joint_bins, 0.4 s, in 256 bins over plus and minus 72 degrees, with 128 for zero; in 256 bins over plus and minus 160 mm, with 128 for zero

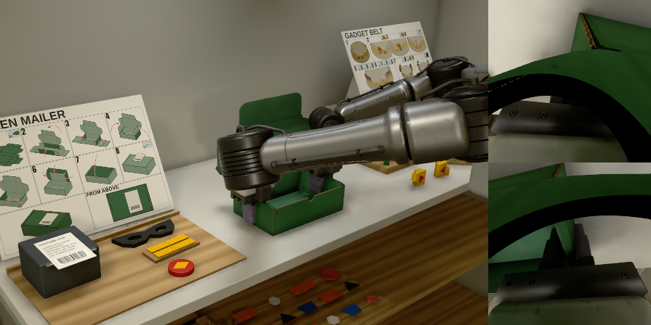R joints 77 12 -103 73 83 -71 65, 568 -15 38, 0 1 -100, -3 -100 -1, 17. L joints 69 34 -92 79 75 -74 47, 580 206 21, 1 0 -100, -3 -100 0, 9. Torso joints 479. Base. Camera -373 1031 673, 71 -59 -38, -63 -77 2

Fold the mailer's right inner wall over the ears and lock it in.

126 128 128 127 127 129 127 44 128 128 128 128 128 128 128 20 128 128 128 128
